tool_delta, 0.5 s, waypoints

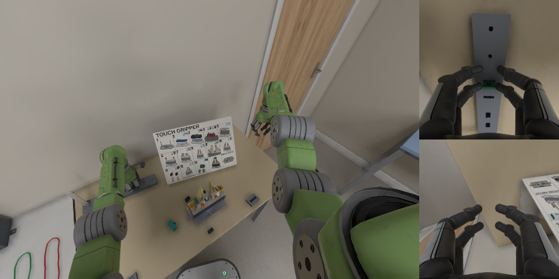R 280 618 622, 0 100 0, -98 0 -21, 22, tips 18 -19 146, 18 19 147, -18 19 146, -18 -19 146. L -392 777 391, 1 100 1, 45 1 -89, 22, tips 18 20 146, 18 -18 146, -18 -20 146, -18 19 146. Base. Camera 819, 0 74 67, 100 0 0

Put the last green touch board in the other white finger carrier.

R500500500500500500499i500501500m500500500r500500500 L500500502500500500483t500491500i500508501m500498500r500502500 B500500500
